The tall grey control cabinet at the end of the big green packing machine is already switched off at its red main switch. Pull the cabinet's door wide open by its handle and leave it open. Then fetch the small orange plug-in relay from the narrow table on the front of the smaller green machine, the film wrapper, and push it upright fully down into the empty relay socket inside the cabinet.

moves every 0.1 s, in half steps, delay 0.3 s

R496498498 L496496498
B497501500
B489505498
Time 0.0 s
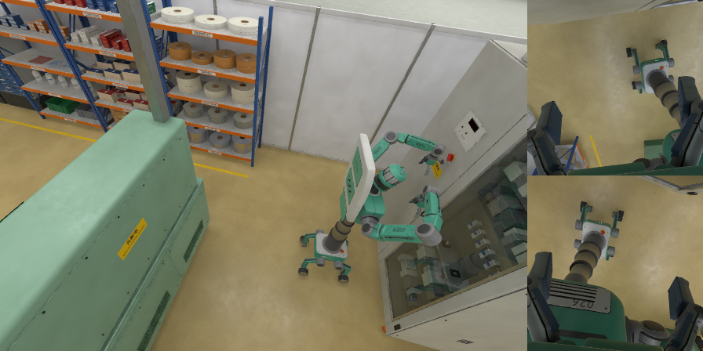C547 R796826480500600500485500401116e755777406 L855818578500600500485500401116e789781628

B478509497
L491496504 B467514495
B458518494
B449523492
B443525491
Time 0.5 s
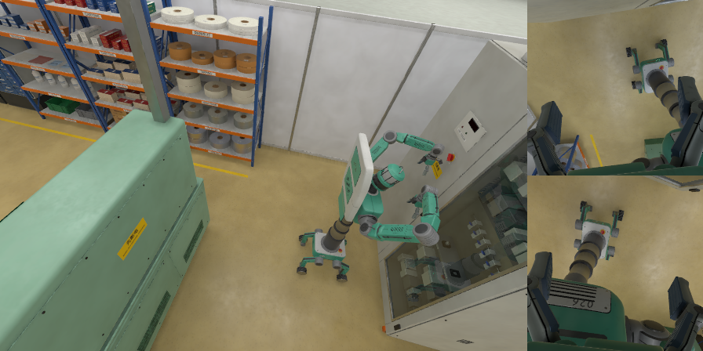C547 R791827482499600500484500401116e751777408 L851818578499600500485500401116e785781630

B438527491
B436527491
B436527490
B438526490
R501498497 B442525491
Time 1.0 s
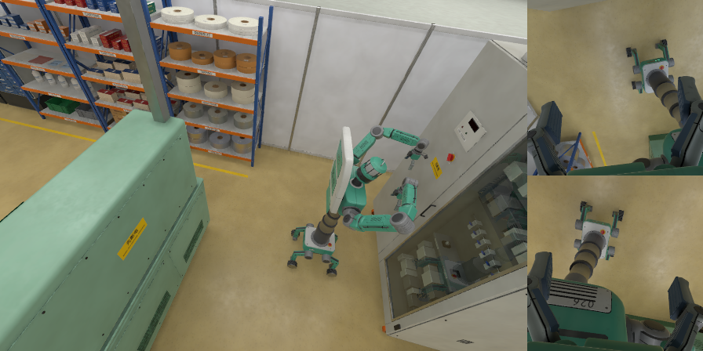C547 R763827498500600500482500402116e724777423 L826818593500600500482500402116e764781644

B448522493
B456519494
B466515495
B476510496
B488505498
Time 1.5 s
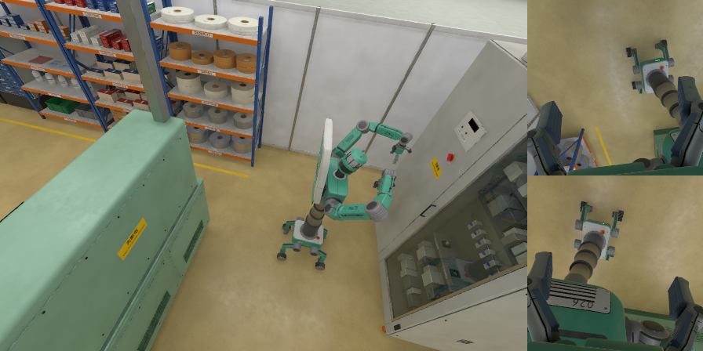C547 R735826514500600500479500402116e693777440 L801818607500600500479500402116e740781660

hold
hold
hold
hold
hold
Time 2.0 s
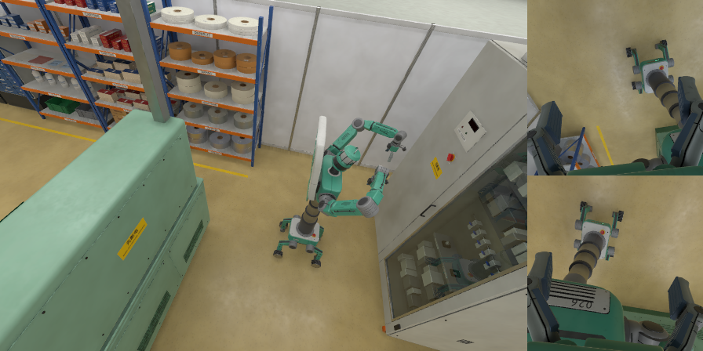C547 R728826518500600500478500403116e681777446 L794818611500600500478500403116e732780665

hold
hold
hold
hold
hold
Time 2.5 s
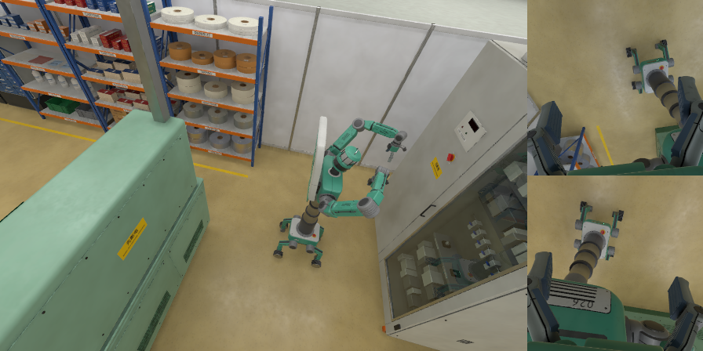C547 R728826518500600500478500403116e682777447 L794818611500600500478500402116e732781666

R538510496499496488460
R583522494500492478460
R609528493501490473460e541518506
R612528491500492471500e544522504
R610528490498492470500e541520503
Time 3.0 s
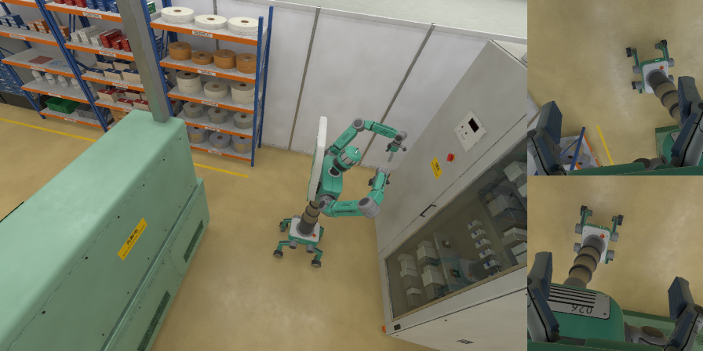C547 R733828518505600500479501402116e682777447 L794818611500600500478500403116e732781666

R605528491498490470460e538520506
R605528491500490468460e538522506
R608528491501490470460e538524506
R608526491501490470460e541524506
R608526491498490470476e542528508
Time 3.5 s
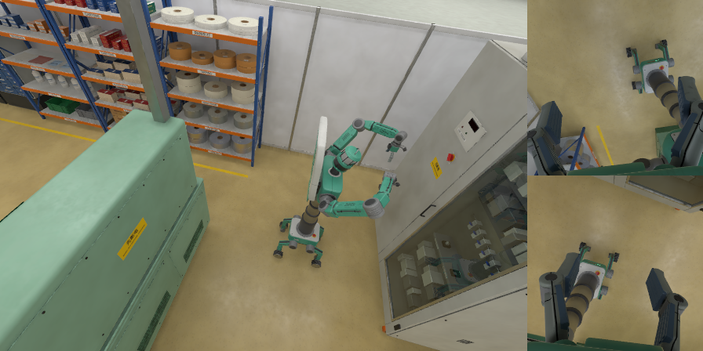C547 R761836517528596501488504401076e692781449 L794818611500600500478500403116e732781666

R606526492498490470500e543530509
R606528492500490468500e544532511
R608526491500490468500e544534511
R607526490500492468500e547538512
R608526491501492470500e548542513
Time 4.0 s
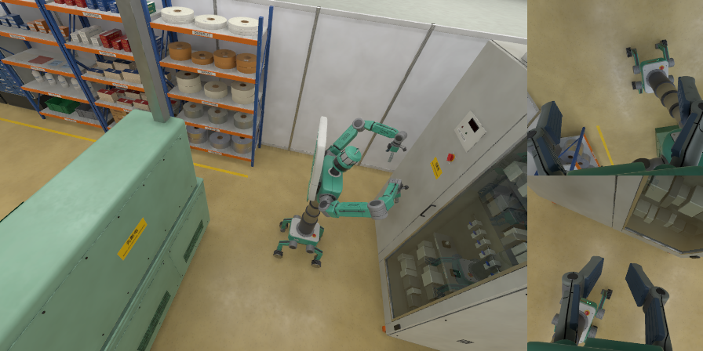C547 R789843515550586504498505400029e702787451 L794818611500600500478500403116e732781666

R608526491501490470500e547546516
R606528492498490470500e550550519
R605526491498490470500e551554521
R605526491498490470500e551558525
R607526490501490470500e551564528
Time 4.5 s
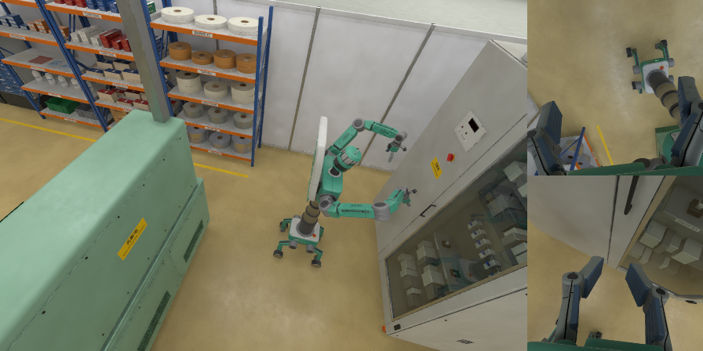C547 R817851514569571509508505400029e713796455 L794818611500600500478500403116e732781666

R606528492500490471500e553572534
R603528495501492473500e556580542
R597530499500494478500e553584553
R587532503500496486500e550586565
R571528507e542584568
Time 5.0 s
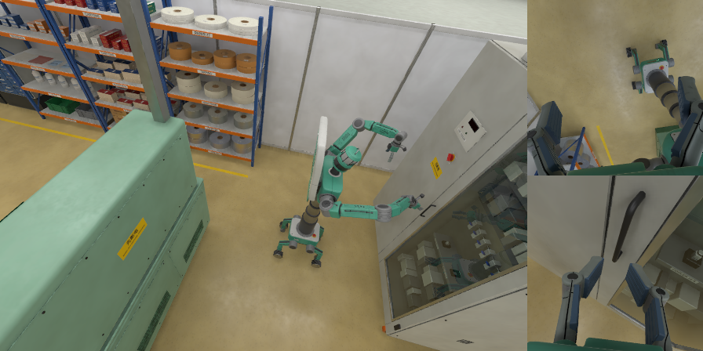C547 R845858512583553515517501401029e725811461 L794818611500600500478500403116e732780666

R554524509e534582567
R541518506e524574563
R529516504e519568560
R513510501e511544541
hold
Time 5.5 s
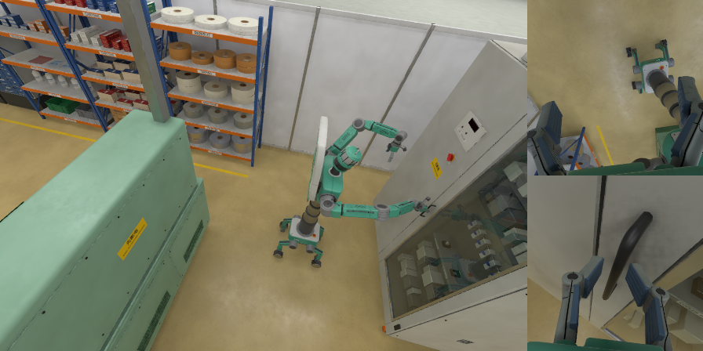C547 R865866514587547517520500402029e736830476 L794818611500600500478500403116e732780666

hold
hold
R497500502502500499479
hold
hold
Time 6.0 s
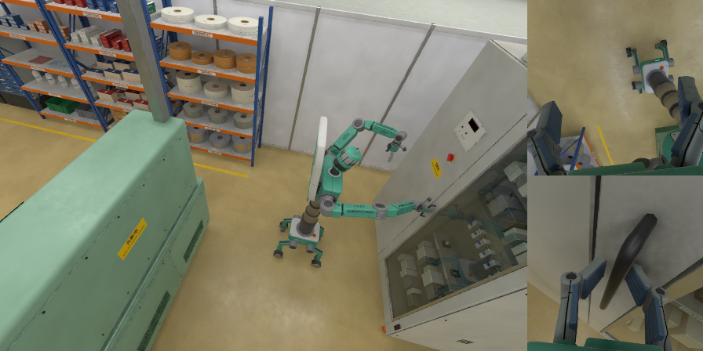C547 R868868514587546517519500402028e738837483 L794818611500600500478500403116e732780666

hold
hold
hold
R489494495
R483496500498496501500
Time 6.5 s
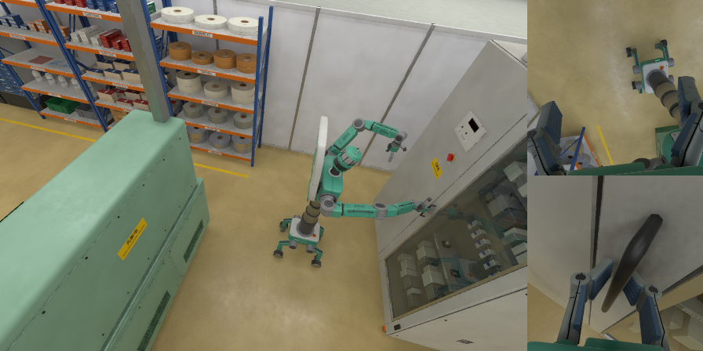C547 R869868515587546517519500402009e739838483 L795818611500600500478500403116e732780666

R472496502498492501500
R460496506499488503500
R451496507501486504500
R437496511499482506500
R428496515497478507500
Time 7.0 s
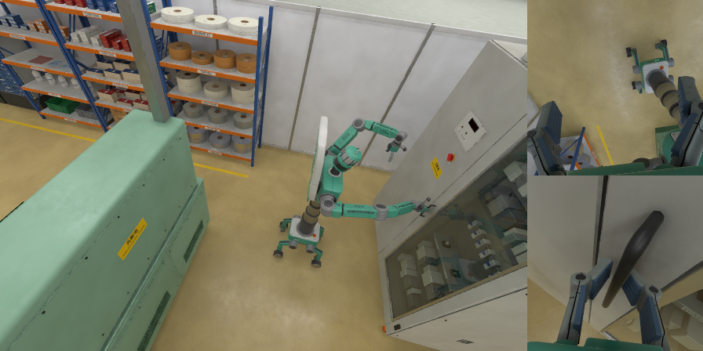C547 R866868515586547520522500403009e738835480 L795818611500600500478500403116e732780666

R415496515497474507500e475488428
R406498516498470508500e470498421
R393498513497468507500e464496416
R381498511497468507500e455496414
R374498507498470504500e451498415
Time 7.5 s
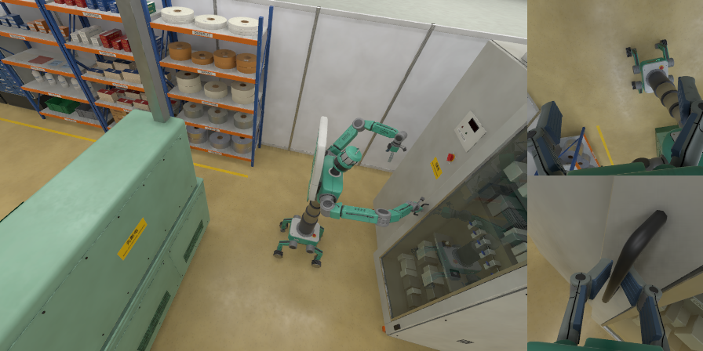C547 R850868517579551534540500408009e732828464 L794818611500600500478500403116e732780666

R373496502499472503500
R375496498500474500500
R376498493500476500500e442510426
R377498487500476500500
R378500485500476500500
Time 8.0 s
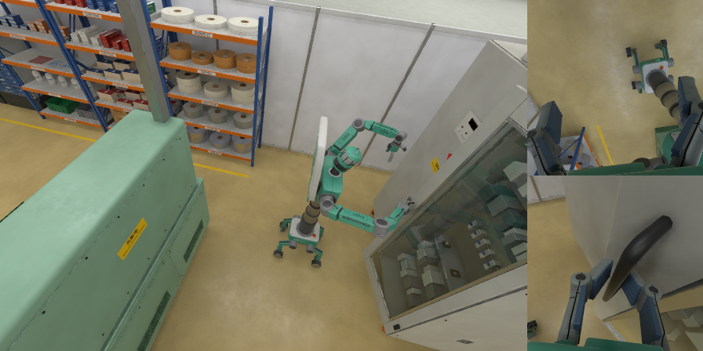C547 R821868519566555552562500421009e720824441 L794818611500600500478500403116e732781666

R380498481502476499500
R379498476503478501500e429538435
R380498471501478502500e423542437
R381498468500480500500e415542440
R384500466502480499500
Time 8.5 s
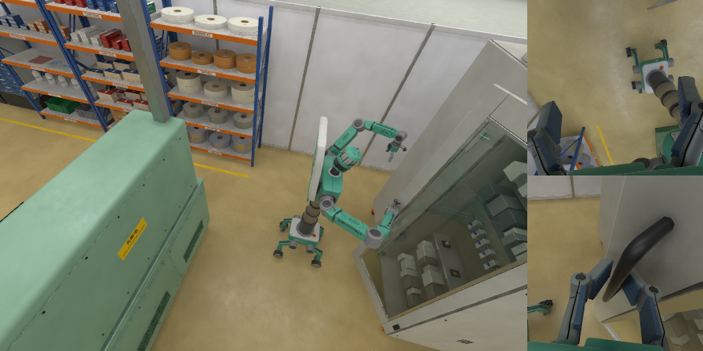C547 R791868515555554564576499435009e703825423 L794818611500600500478500403116e732781666

R385500463502482499500
R386498457503482501500
R388498453503484501500
R390498449504486499500
R393498447503488498500
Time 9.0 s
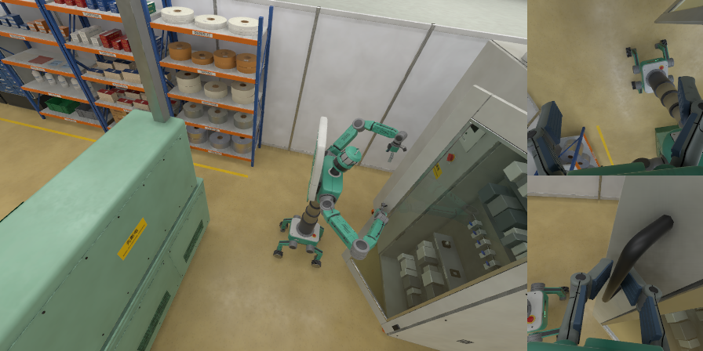C547 R761868506544553573586499448009e680835408 L794818610500600500478500403116e732781666

R395498443502488499500
R396498440503488501500
R398498437503490501500
R400498433503492501500
R402498429500494500500
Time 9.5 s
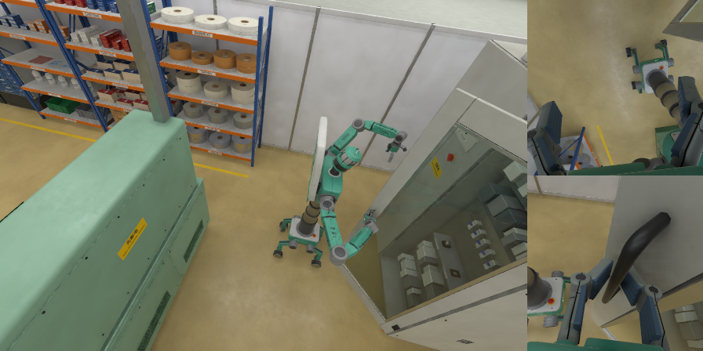C547 R734868492537550578591499458009e648844401 L794818610500600500478500403116e732781666

R406498424500496500500e375530545
R410496421500502500500
R413496419501508502500
R418496416501514502500
R420498412500518500500
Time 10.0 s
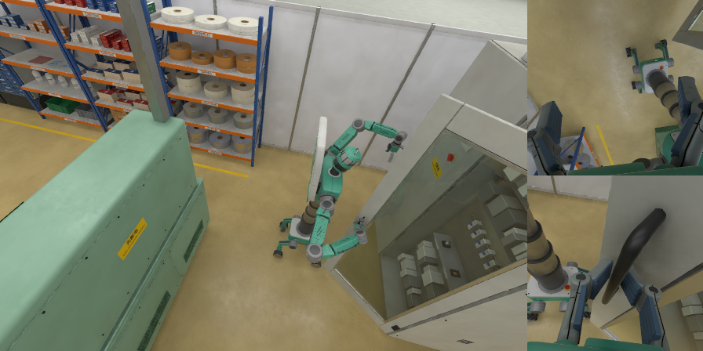C547 R709868474533549581593499462009e613854409 L794818610500600500478500403116e732781666

R422498408500520500500
R425498406500522500500
R428496402498522501500
R431496399498522501500
R436496396500520500500
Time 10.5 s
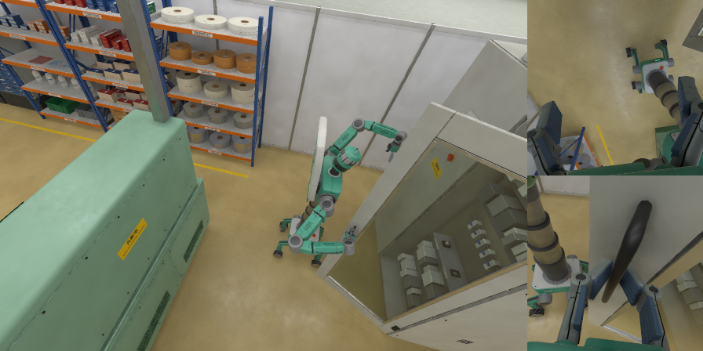C547 R689868452545548575586499449009e586863427 L794818610500600500478500403116e732781666

R439498394500520500500
R442498392500518500500
R447498388500518500500
R452496388500520500500
R455496385498520501500
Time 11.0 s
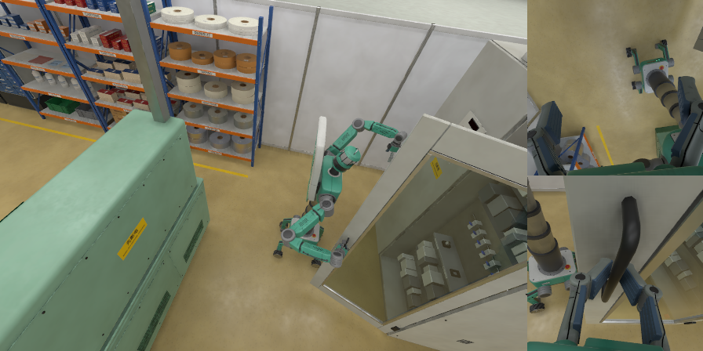C547 R672868427557548566576500435010e576866439 L794818610500600500478500403116e732781666

R458496386498520501500
R461496384500520500500
R466496383500522500500
R467496382498522501500
R470498382498524501500
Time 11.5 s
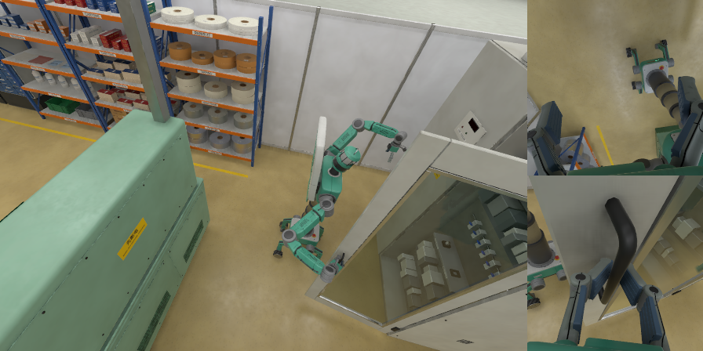C547 R660868399567548557564500424010e578864437 L794818610500600500478500403116e732781666

R473498383497524499500
R477496382498524501500
R482496382498524501500
R486496384498526501500
R488496391498524501500
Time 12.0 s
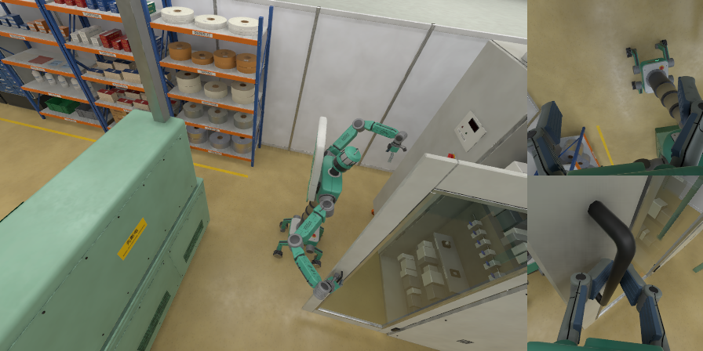C547 R652868369576548543549500413009e586859427 L794818610500600500478500403116e732781666

R493496408498522501500
R496496430498518501500
R497496461
hold
hold
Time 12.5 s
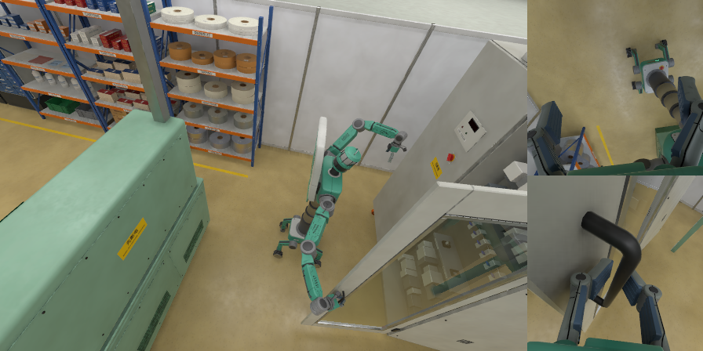C547 R650868342583549528532500405010e604852413 L794818610500600500478500403116e732781666

hold
R496496505500502500522
hold
hold
hold
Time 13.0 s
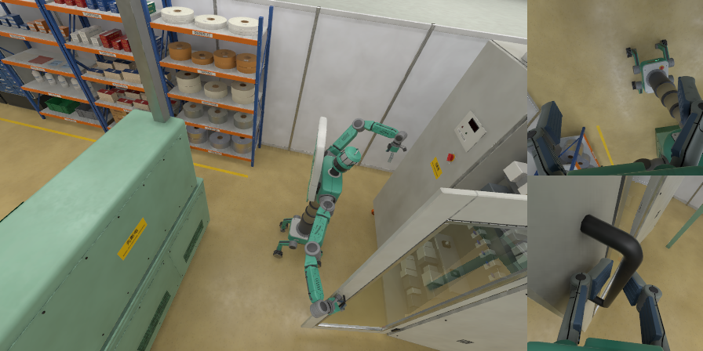C547 R650868339583549525529500404009e610850410 L794818610500600500478500403116e732781667

hold
hold
R492496506500502500500
R462496502500516500500
R426498498500530500500
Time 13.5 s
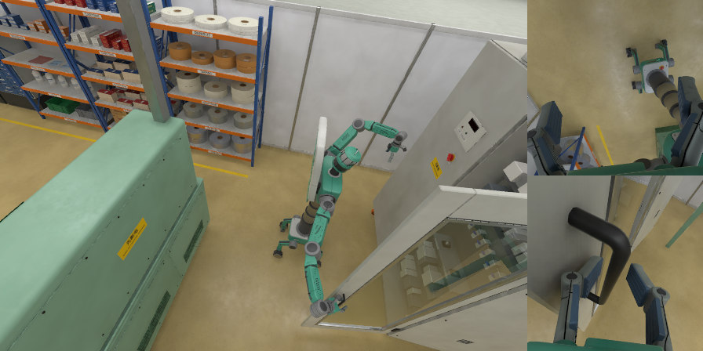C547 R650868338584549525529500404031e610850410 L794818610500600500478500403116e732781666

R400504499498536504500
R396516504498530508500
R404540512496516519500
R413562518497504531500
R418574525496494537500
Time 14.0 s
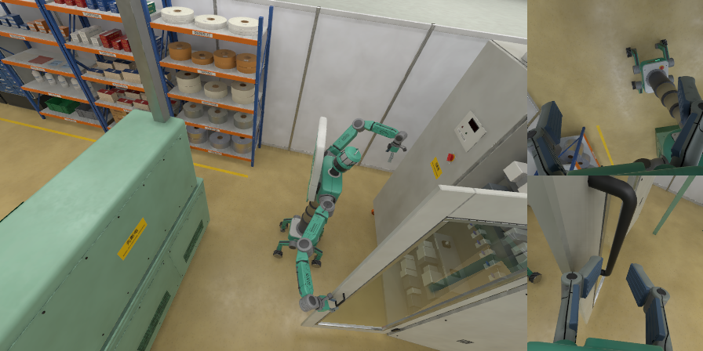C547 R635869337586551508510500400031e598851416 L794818610500600500478500403116e732781666

R420576528497492538500
R437570539498492540500e469506529
R462558550498494540500e451506546
R497540563499498537500e439494564
R527524574497502534500e437476570
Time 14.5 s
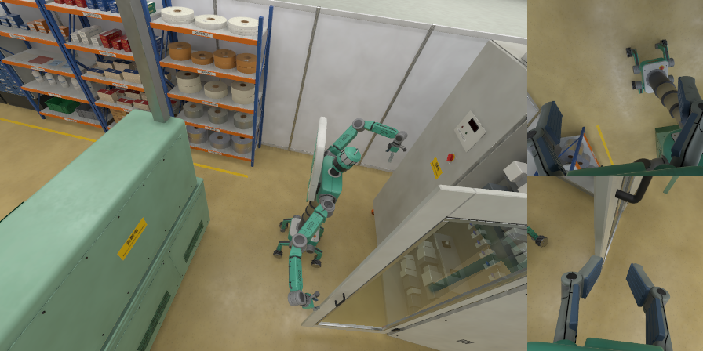C547 R613887342569573506509499400031e590851423 L794818610500600500478500403116e732781666

R546516585497504534500e446470566
R556512592498506536500e459460557
R562514593498508536500e473454543
R566514593498510536500e484448533
R576504579498516526500e498458511
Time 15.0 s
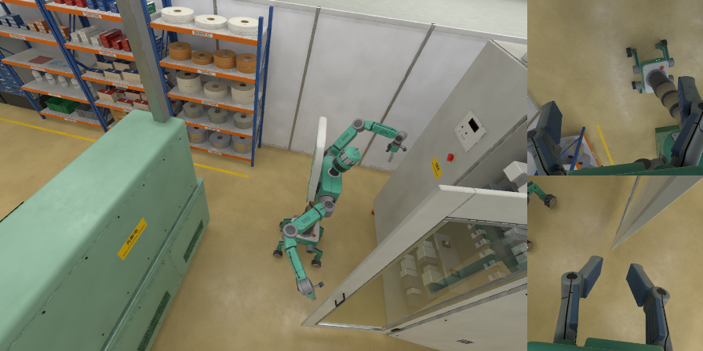C547 R617896360542591504509500400031e575848439 L794818610500600500478500403116e732781666

R588494558498526511500
R598484540499534498500
R600480529498538494500
R599478524497538492500
R599478524497538492500
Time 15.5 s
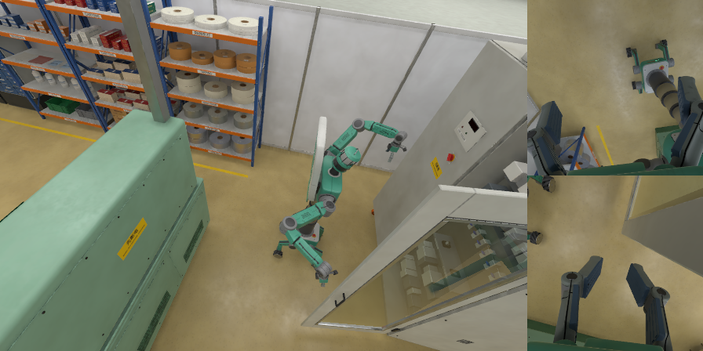C547 R636898379521598497493498400031e571837446 L794818610500600500478500403116e732781666

R597478525499538491500e527494462
R597476525498538489500
R598476522496540491500
R597478525496540491500 L498498504
R597478525497538492500
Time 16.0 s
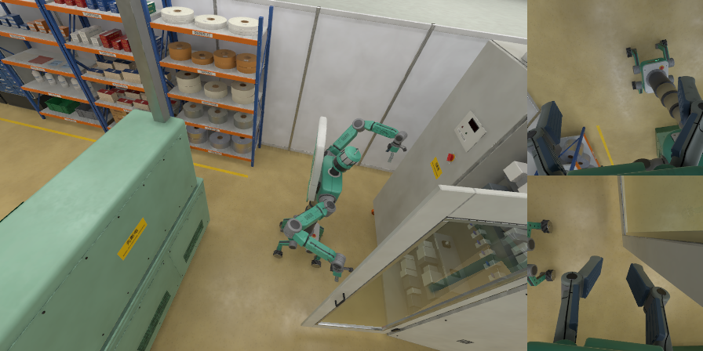C547 R662894385524596487460498408031e577831439 L794818610500600500478500403116e732781666

R597478525497538492500
R596478524496540491500
R596478524496540491500
R571482519497530492500
R534490511
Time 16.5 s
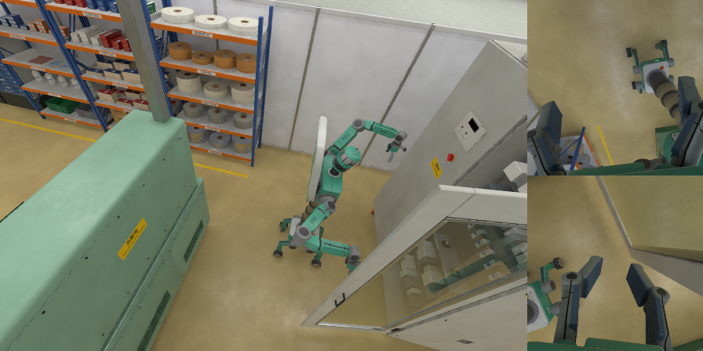C547 R687889391524594476432498427031e590830425 L794818610500600500478500403116e732781666

R505494504
hold
hold
hold
hold
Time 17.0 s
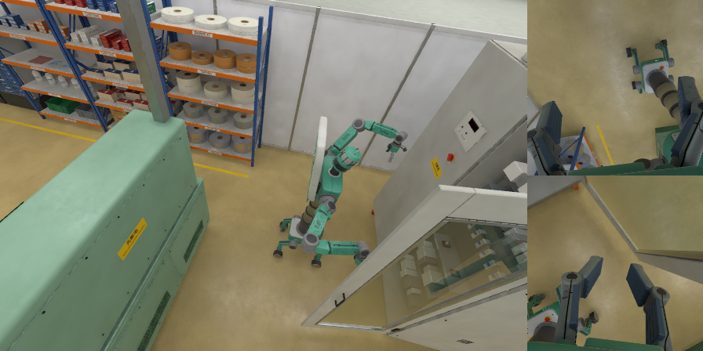C547 R699886393523593470420500439031e602833415 L794818610500600500478500403116e732781666

R496494505
hold
hold
R499496503
hold
